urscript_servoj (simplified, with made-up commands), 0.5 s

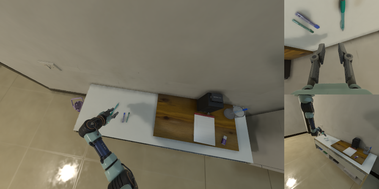R joints -49 6 88 -37 -81 -99, 386 229 106, 58 -24 -78, 49 87 10, 32. Torso joints 47. Base. Camera 255 9 865, 36 6 -93, 16 -99 0
servoj([-0.8490, 0.1061, 1.5328, -0.6470, -1.4201, -1.7195])
rq_move(170)
set_torso([0.047])
set_base([0.000, 0.000, 0.0000])

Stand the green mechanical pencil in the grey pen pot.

servoj([-0.9245, 0.2126, 1.2754, -0.6528, -1.3299, -1.7445])
